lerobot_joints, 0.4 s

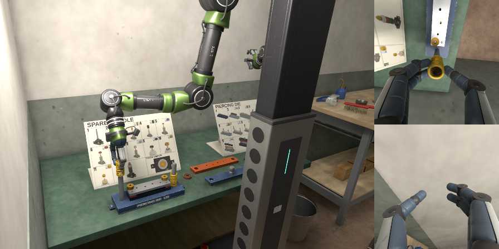R joints 18 -20 139 0 -66 0, 512 -353 1281, 96 -29 5, -4 1 100, 40, tips 0 -29 145, 12 28 146, -12 28 146. L joints 81 3 92 -39 -101 -86, 80 614 975, 2 -2 -100, -100 0 -2, 23, tips 0 21 145, 12 -19 147, -12 -19 146. Torso joints 836. Base. Camera -798 836 1489, 81 -46 -37, -48 -87 4
{"right_j1.pos": 17.5, "right_j2.pos": -20.3, "right_j3.pos": 138.6, "right_j4.pos": 0.5, "right_j5.pos": -65.6, "right_j6.pos": -0.4, "right_grip.pos": 32, "right_thumb_x.pos": 0.0, "right_thumb_y.pos": -29.2, "right_thumb_z.pos": 145.5, "right_index_x.pos": 11.5, "right_index_y.pos": 27.9, "right_index_z.pos": 146.1, "right_middle_x.pos": -11.5, "right_middle_y.pos": 27.6, "right_middle_z.pos": 146.3, "left_j1.pos": 80.6, "left_j2.pos": 3.0, "left_j3.pos": 92.4, "left_j4.pos": -38.9, "left_j5.pos": -100.9, "left_j6.pos": -86.5, "left_grip.pos": 18, "left_thumb_x.pos": 0.0, "left_thumb_y.pos": 20.8, "left_thumb_z.pos": 145.1, "left_index_x.pos": 11.5, "left_index_y.pos": -19.1, "left_index_z.pos": 147.0, "left_middle_x.pos": -11.5, "left_middle_y.pos": -18.5, "left_middle_z.pos": 146.4, "t1.pos": 835.7, "forward.pos": 0.0, "left.pos": 0.0, "turn_left.pos": 0.0}

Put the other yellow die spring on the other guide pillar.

{"right_j1.pos": 17.5, "right_j2.pos": -20.3, "right_j3.pos": 138.6, "right_j4.pos": 0.5, "right_j5.pos": -65.6, "right_j6.pos": -0.4, "right_grip.pos": 32, "right_thumb_x.pos": 0.0, "right_thumb_y.pos": -29.5, "right_thumb_z.pos": 145.5, "right_index_x.pos": 11.5, "right_index_y.pos": 28.8, "right_index_z.pos": 146.0, "right_middle_x.pos": -11.5, "right_middle_y.pos": 28.3, "right_middle_z.pos": 146.2, "left_j1.pos": 80.6, "left_j2.pos": 3.2, "left_j3.pos": 90.4, "left_j4.pos": -38.8, "left_j5.pos": -99.5, "left_j6.pos": -85.3, "left_grip.pos": 6, "left_thumb_x.pos": 0.0, "left_thumb_y.pos": 11.3, "left_thumb_z.pos": 142.0, "left_index_x.pos": 11.5, "left_index_y.pos": -9.5, "left_index_z.pos": 144.1, "left_middle_x.pos": -11.5, "left_middle_y.pos": -11.1, "left_middle_z.pos": 144.5, "t1.pos": 835.7, "forward.pos": 0.0, "left.pos": 0.0, "turn_left.pos": 0.0}
